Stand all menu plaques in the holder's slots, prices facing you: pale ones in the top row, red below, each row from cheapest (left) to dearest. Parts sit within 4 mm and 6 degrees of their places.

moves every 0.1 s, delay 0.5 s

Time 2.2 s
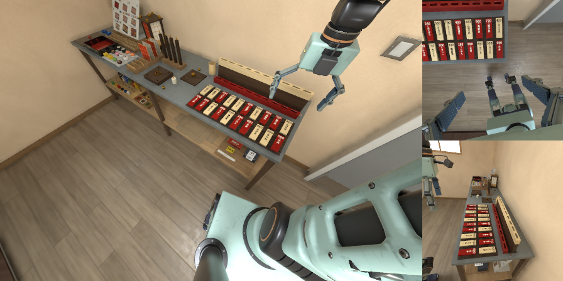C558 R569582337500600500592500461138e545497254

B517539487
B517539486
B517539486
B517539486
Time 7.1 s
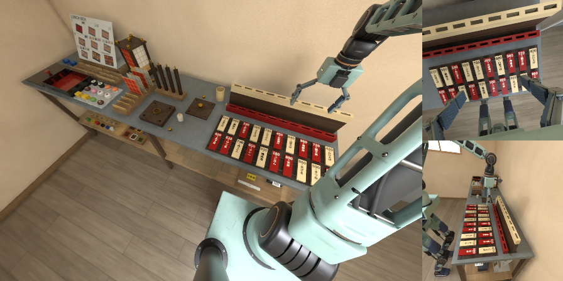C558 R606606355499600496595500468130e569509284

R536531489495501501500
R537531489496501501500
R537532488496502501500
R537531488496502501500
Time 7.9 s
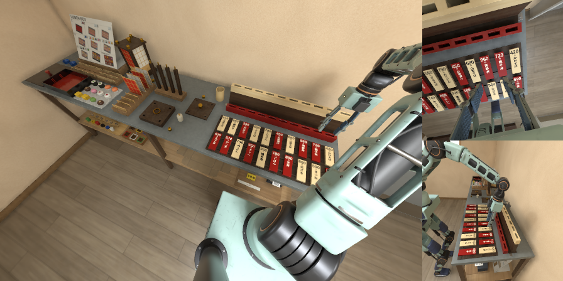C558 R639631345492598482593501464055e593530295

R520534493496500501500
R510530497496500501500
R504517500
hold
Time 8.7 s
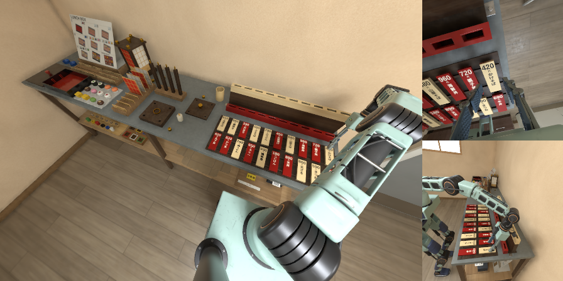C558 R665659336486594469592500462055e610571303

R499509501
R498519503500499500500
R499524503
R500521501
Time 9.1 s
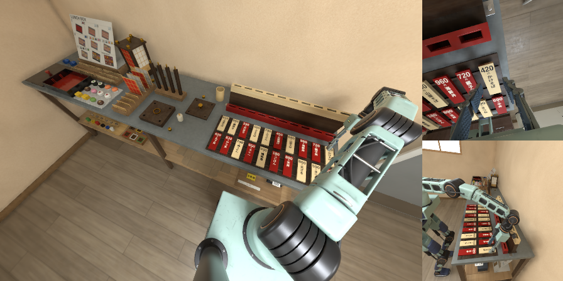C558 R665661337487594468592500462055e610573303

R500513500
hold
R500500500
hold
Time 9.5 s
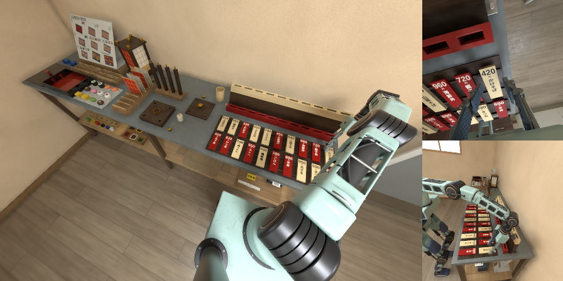C558 R665667337487594468593500463055e610578304

R500500500500500500460
R500500500500500500460
R500500500500500500460
R500500500500500500460
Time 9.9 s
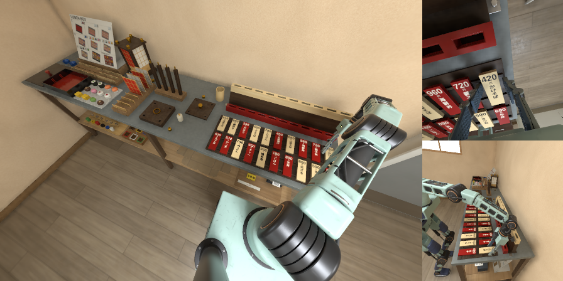C558 R665670337487594468593500463055e610580304

R500500500500500500490
R500500500500500500490
R500497500500500500490
R500484500501500500500
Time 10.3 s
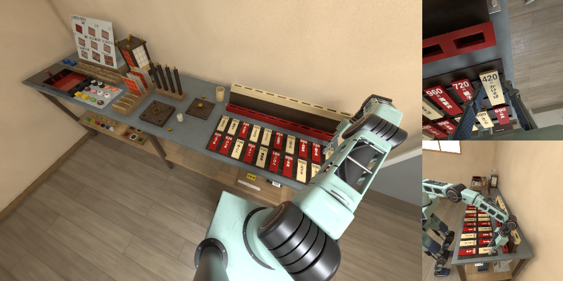C558 R665670337487594468593500463041e610580304

R499470501503500499500
R494468505506500497500
R486474509509499496500
R477476513511497496500
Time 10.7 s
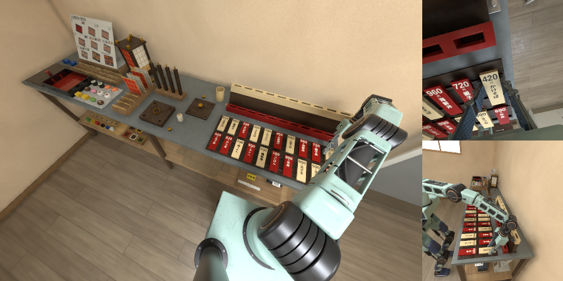C558 R665670337487594468593500463041e610580304

R469475517513496496500
R462476521513494496500
R458478524511493496500
R457479526511492497500
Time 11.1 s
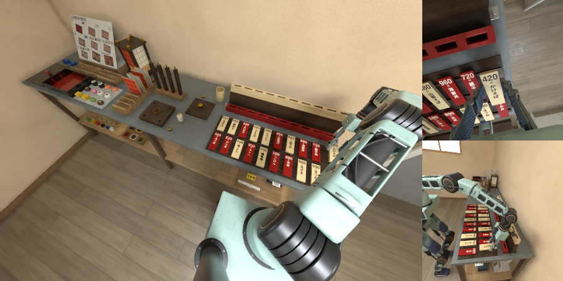C558 R663659339490596474593499463041e609565302

R456479526511491498500
R457480525511490499500
R457480526511490499500
R457480527511491499500
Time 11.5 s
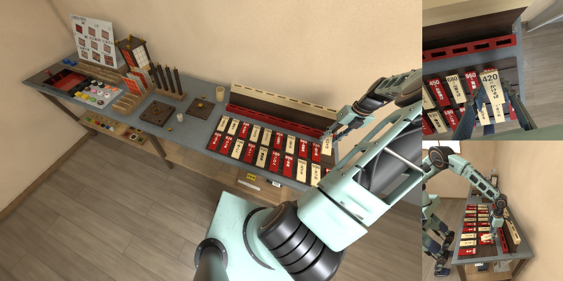C558 R646648349500600495596499471041e597534295

R457480527511491499500
R457480527511490500500
R457481527511490501500
R457481527511490501500
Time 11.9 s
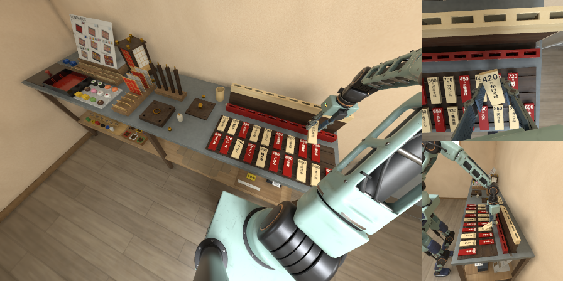C558 R627639360503599512599499485041e586521290

R456481528512490501500
R456481528512490502500
R456481528512491502500
R457482528512493502500
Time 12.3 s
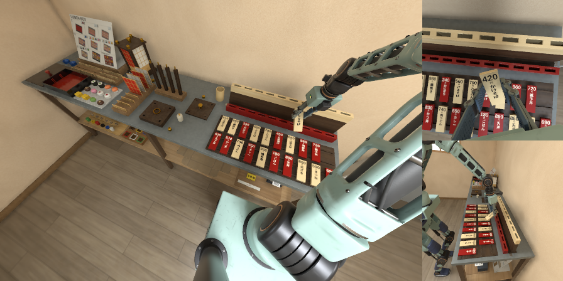C558 R608630372501596529600499499041e579514285

R456482528512494503500
R456483528512495503500
R456485528512496503500
R454487527512498503500
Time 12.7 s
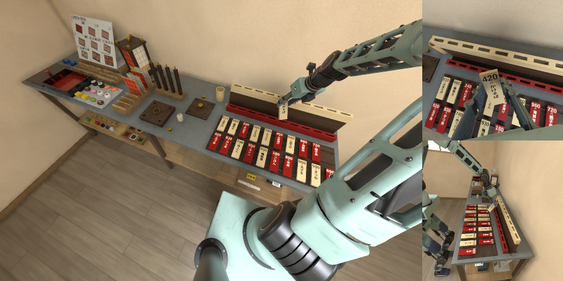C558 R589622384494589545599499514041e576511282

R455488527512500503500
R455489529513503503500
R458492530512506503500
R466495528511509502500
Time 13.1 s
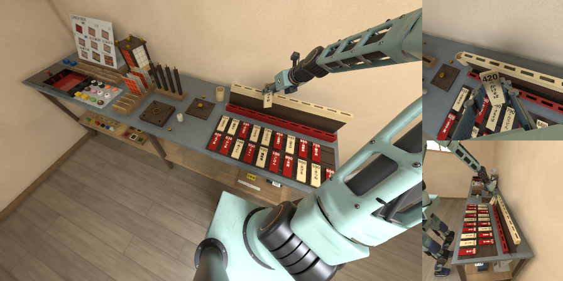C558 R572615396488581558598499521041e575511282

R475497525510511501500
R482498522510513501500
R487498522510515500500
R493499520510516499500
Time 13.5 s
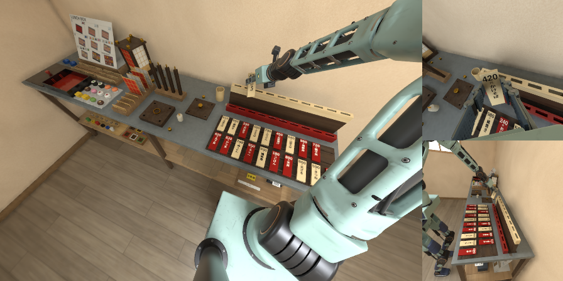C558 R552610408487568572598500519041e571511286

R496501518511516499500
R501502516511516498500
R504503516510516498500
R505505518508516498500
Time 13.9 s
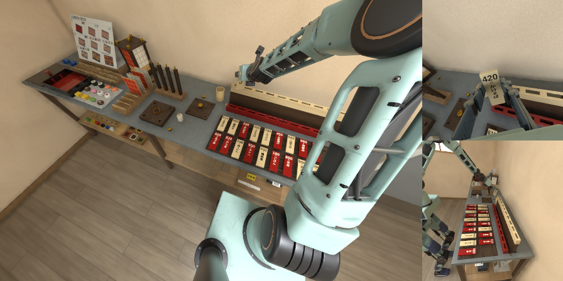C558 R541609420501554584600500498041e550513297

R506507518506516498500
R504508511503510498500
R501508503
R502505500
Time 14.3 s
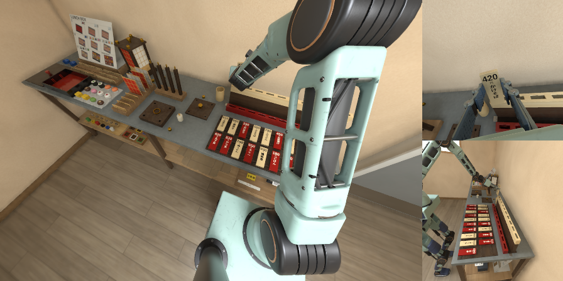C558 R541609427520542588597500477041e540517303

R501504500
R500503500
R499502500
R500501500
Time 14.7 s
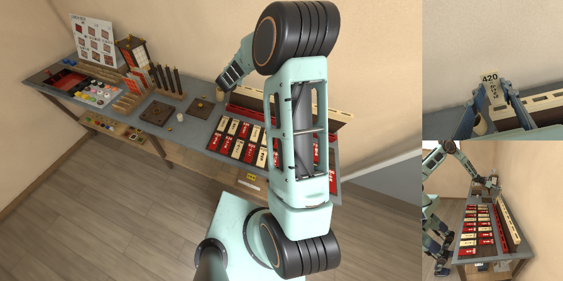C558 R543612433538535586592499460041e531526311

R500501500
hold
hold
R498504499501501499500
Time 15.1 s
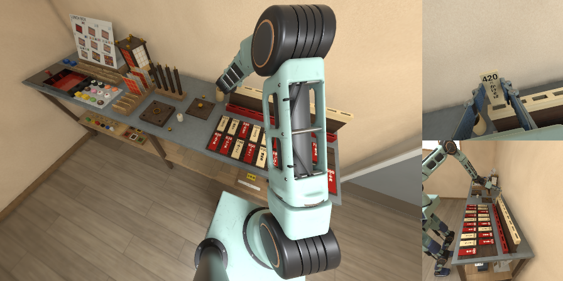C558 R543614433537535586592500460041e531527313

R497507499501502499500
R497508500
R499507500
R500510500
R500516500
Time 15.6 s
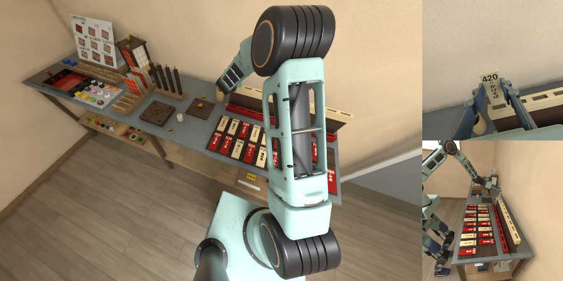C558 R543614433537535586592499460041e531528313

R500520500
R500519500
R500511500
hold
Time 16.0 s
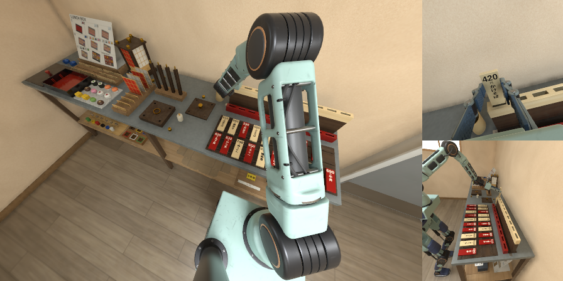C558 R542618433539534586591499459041e529531315

hold
R500501500500500500514
hold
hold
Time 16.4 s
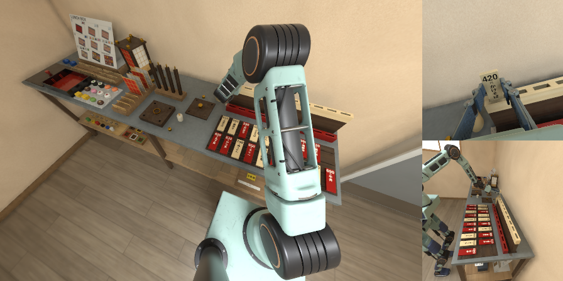C558 R542626433539534586591499459041e529535318

hold
hold
hold
R496498489496497501500
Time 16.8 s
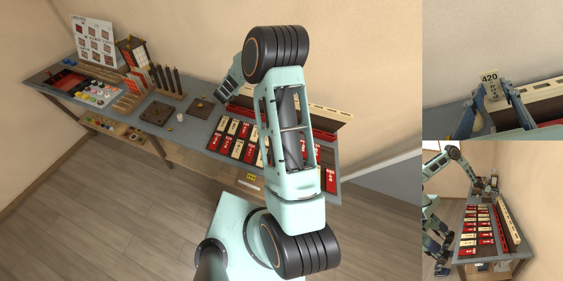C558 R542626433539534586591499459053e529535318

R492497479491493503500
R493495479490489504500
R496497484489486503500
R499498486489484503500
R500497485489484502500
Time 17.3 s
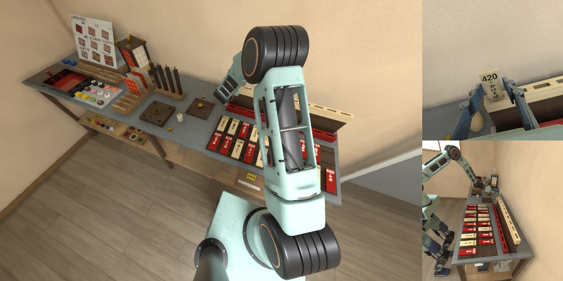C558 R542626432538534586591499459055e529535318

R502497484489484501500
R505497483489484501500
R509497483488486501500
R513497482486488500500
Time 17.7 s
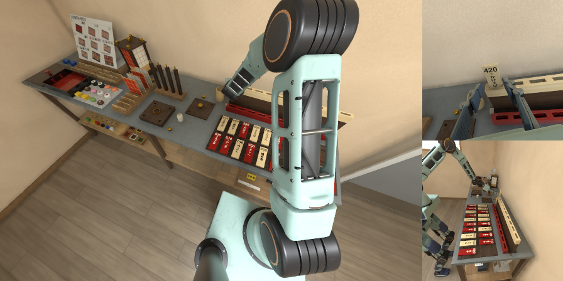C558 R539624424521549585597498477055e535524310

R515498479484492499500
R517498476482497498500
R516501475481501498500
R516504475481505498500
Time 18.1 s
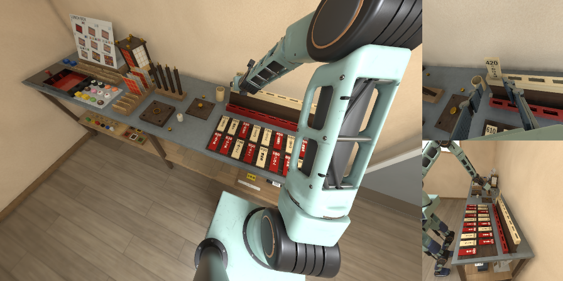C558 R540623416501563578600498501055e547517303

R517511476482508498500
R516516477484510499500
R515521478484511500500
R514523479484512500500
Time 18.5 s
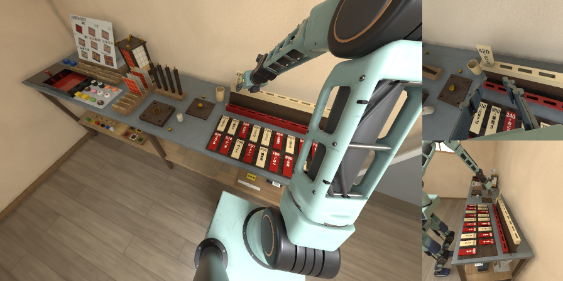C558 R548623405496582557599498510055e546512296

R513524479484512501500
R514524479485511502500
R515523479485511503500
R516524479485511503500
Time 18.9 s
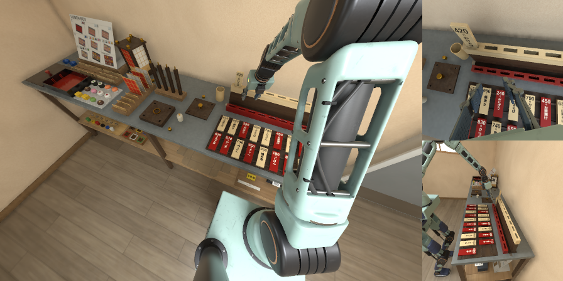C558 R554628396502593537600499499055e540513298

R516524481485511504500
R516525483485510505500
R515527486484508506500
R513528489483506506500
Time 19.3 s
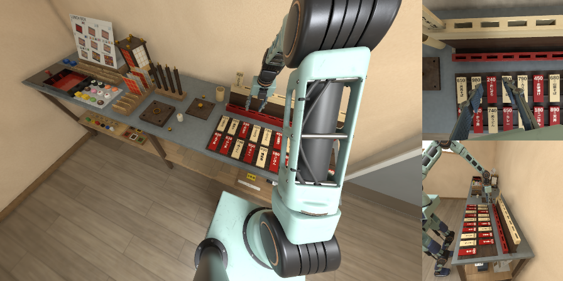C558 R560638386504599514598499482055e538519305

R509529493484503506500
R504527497487501506500
R501516499492500504500
hold
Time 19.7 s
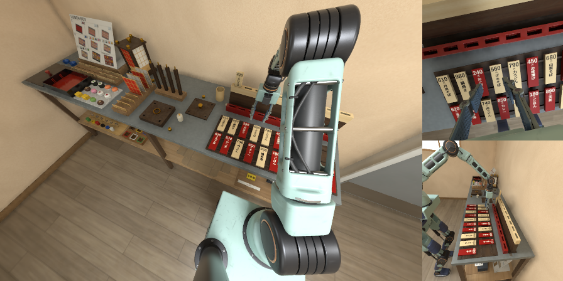C558 R568650377496599487594499465055e545533318

hold
hold
R500510501
R499519502
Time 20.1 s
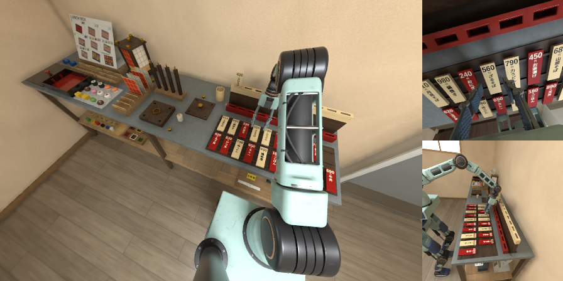C558 R570660375488594468593500462055e551548326

R499523501
R500521500
R500513499
hold
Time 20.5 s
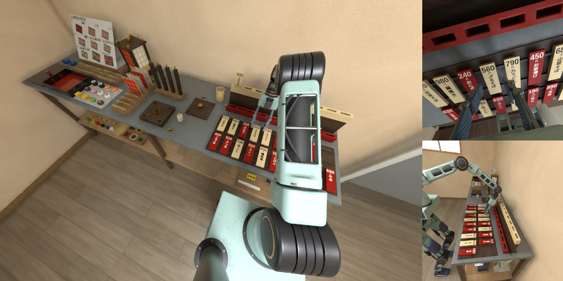C558 R570662376487594468593500463055e552552328

R500500500
hold
R500500500500501500460
R500500500500501500460
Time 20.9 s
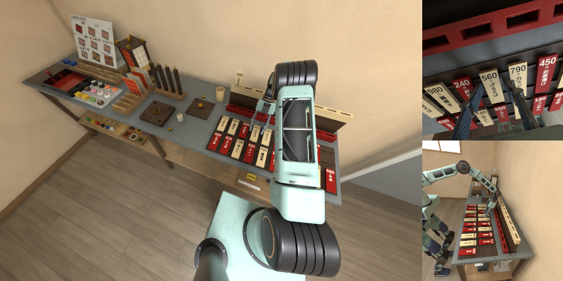C558 R570670376487594467593500463055e552557330

R501500500500500500460
R500500500500500500460
R500500500500500500490
R500500500500500500490
R500497500500500500490
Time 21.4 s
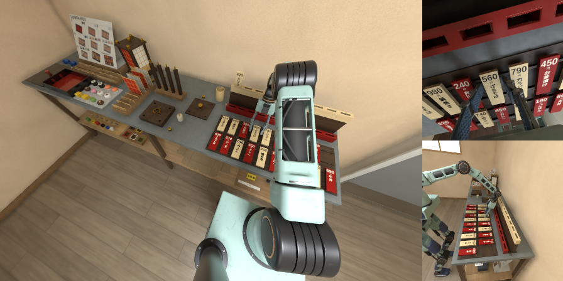C558 R570670376487594468593500462053e553557330

R500483500502500499500
R500468501504500498500
R498462504509499496500e485459482
R495466507514498494500e479453476
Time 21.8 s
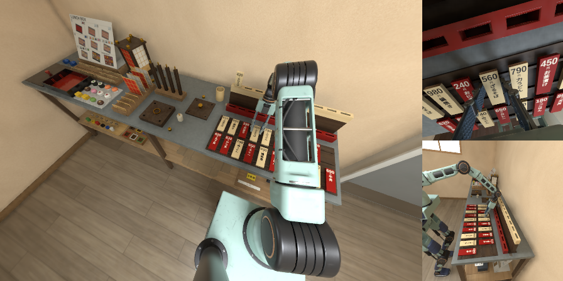C558 R570670376487594468593500462041e553557330

R492468510516497493500e479455473
R491468513517496494500e482460472
R490469516516494494500e485465473
R490470517516493494500e487470474
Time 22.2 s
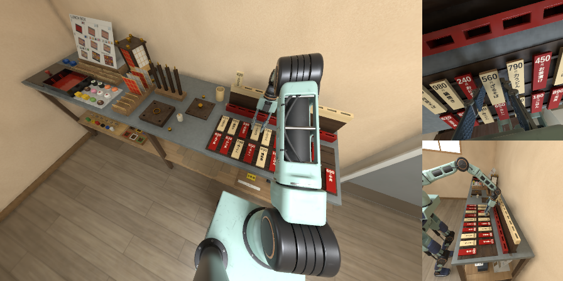C558 R570663376488595471592500462041e551550327

R490471518516493495500
R491471519516493496500
R491471519517493496500
R490472519517493497500
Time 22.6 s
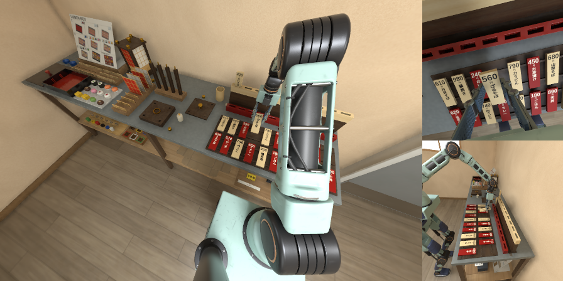C558 R567648380498600494594500466041e543530316

R490472518517493497500
R491473519517493498500
R491474519518494498500
R491475519518496498500
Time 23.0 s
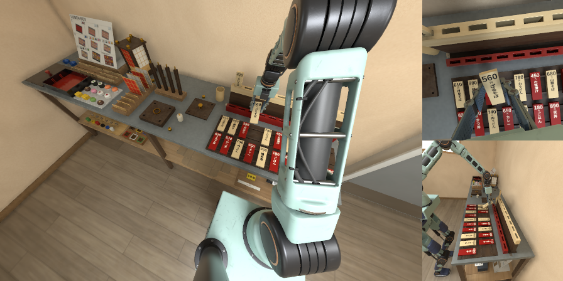C558 R563634389506597522597499477041e538516302

R489478519518498499500
R489481519519500499500
R492485520518502498500
R494489522518505498500
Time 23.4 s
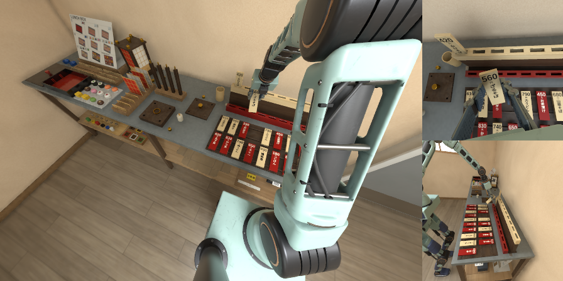C558 R558622397506588547599500487041e540510293

R496494525517508498500
R501498525515510498500
R504500524514511497500e480517523
R506502522514512496500
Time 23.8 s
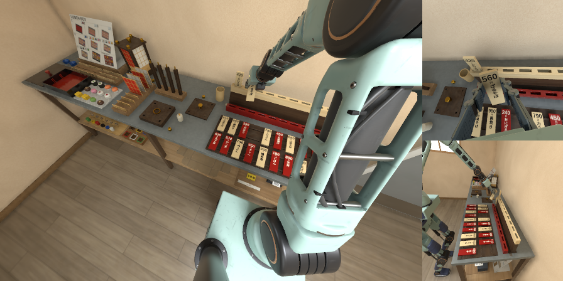C558 R555614405507574567599500490041e541508289

R508505523513512495500
R508508524511511496500
R506508515506507498500
R502508505502502499500
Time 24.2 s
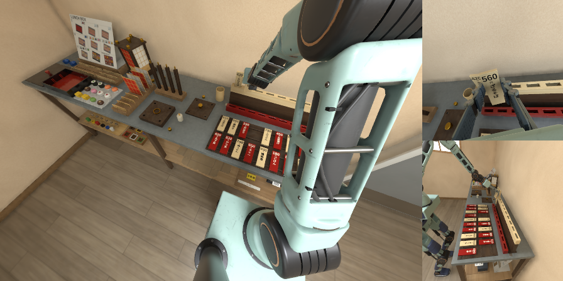C558 R554610416520552583597500477041e534513298

R501505500
R500504500
R500504500
hold
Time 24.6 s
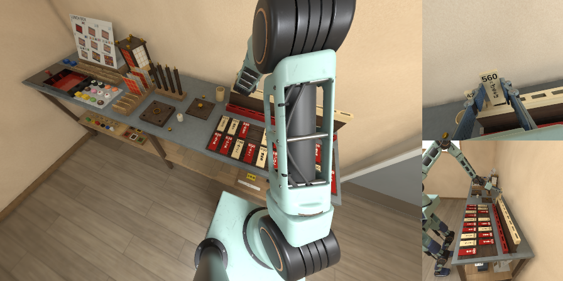C558 R557613426537536586592500461041e526524308

R500501500
hold
hold
R499501498500501500500
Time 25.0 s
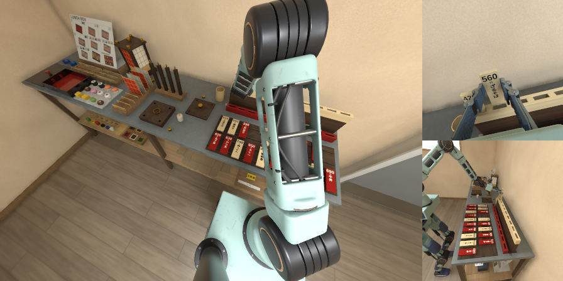C558 R557615427537535586592500460041e525525309

R498502497500503501500
R498504498
R499506500
R500511500
R500516500
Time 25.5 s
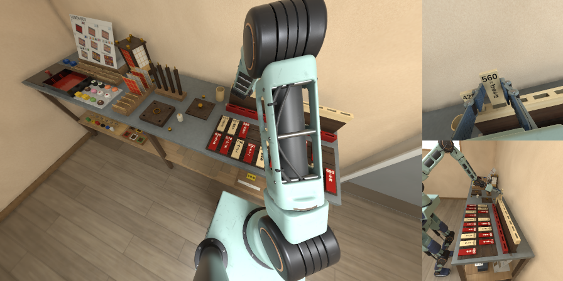C558 R557616427537535586592500460041e525525309

R500519500
R500519500
R500511500
hold
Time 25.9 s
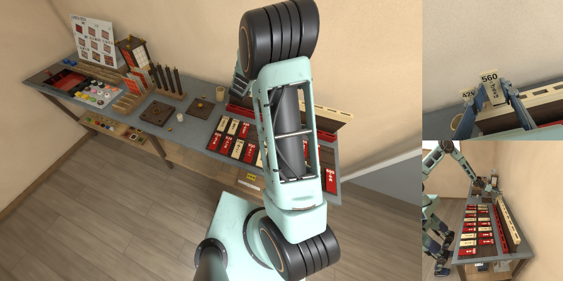C558 R557619426539535585591501458041e524527311

hold
R500501500499500500514
hold
hold
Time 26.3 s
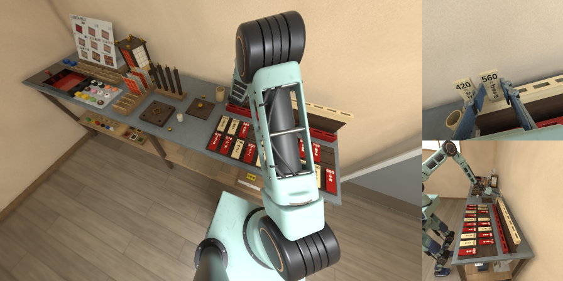C558 R557626426539535585591500458041e524531314

hold
hold
hold
hold
